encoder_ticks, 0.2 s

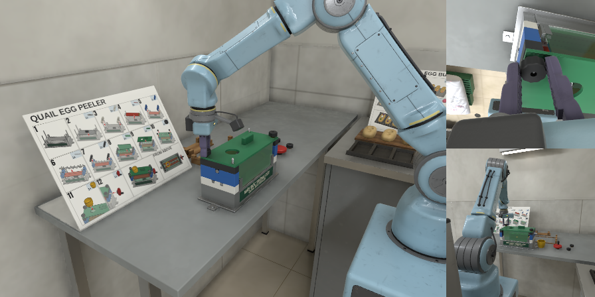R joints -6 34 15 92 -28 65 -17, 581 146 150, 1 0 -100, 39 -92 1, 25. Torso joints 586. Base. Camera 109 756 474, 52 -77 -38, -83 -56 0
1981,2430,2216,3097,1732,2785,1859,25,586,0,0,2048

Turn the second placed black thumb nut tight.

1952,2429,2173,3092,1759,2785,2005,0,586,0,0,2048
